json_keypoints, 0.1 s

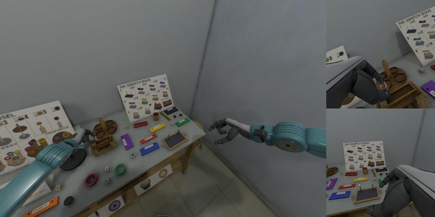R 408 -236 249, 0 67 -74, 100 0 -1, 34, tips 15 13 125, 15 80 125, 6 44 74. L 484 375 135, 39 -20 -90, -84 -48 -26, 8, tips 15 -30 124, 16 -61 126, 6 -44 63. Base. Camera 122 -2 654, 76 -2 -65, -2 -100 0
{"right": {"points": [408.4, -315.7, 337.8, 381.3, -235.4, 248.7, 435.3, -235.6, 248.5], "thumb": [15.4, 12.8, 124.6], "index": [15.1, 80.0, 125.1], "middle": [6.5, 43.8, 74.3]}, "left": {"points": [437.1, 399.2, 243.0, 472.7, 368.3, 131.8, 496.1, 381.8, 139.1], "thumb": [15.4, -29.7, 124.1], "index": [15.7, -61.3, 125.5], "middle": [6.4, -44.1, 63.0]}, "base": [0.0, 0.0, 0.000]}

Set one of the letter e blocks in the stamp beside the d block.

{"right": {"points": [408.5, -315.5, 338.1, 381.4, -235.2, 249.0, 435.5, -235.4, 248.7], "thumb": [15.5, 12.6, 124.6], "index": [15.1, 80.4, 125.5], "middle": [6.5, 43.7, 74.0]}, "left": {"points": [435.9, 397.7, 238.8, 476.4, 370.4, 128.8, 492.9, 380.3, 134.2], "thumb": [17.0, -43.5, 120.2], "index": [17.6, -48.4, 121.4], "middle": [6.3, -44.1, 62.9]}, "base": [0.2, 0.1, 0.000]}
